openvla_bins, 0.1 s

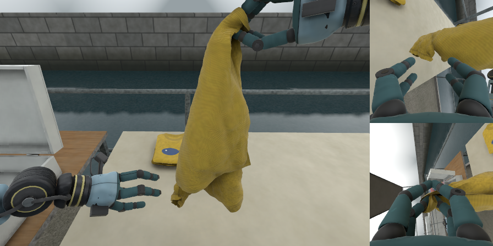R 96 -167 298, -80 -12 59, 17 90 40, 0, tips 19 -3 131, 19 6 133, -19 7 134, -19 -6 132. L -95 171 435, 79 24 57, 58 -61 -55, 61, tips 19 39 131, 19 -38 131, -19 -38 131, -19 38 131. Base. Head 0 32. Camera 614, 0 -85 -52

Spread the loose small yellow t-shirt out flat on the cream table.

128 128 128 128 128 128 0 128 128 128 128 128 128 128 128 128 128 128 128 126 128 127 128 128 128 138 128 128 128 128 128 128 128 128 128 128 128 128 128 128 128 128 128
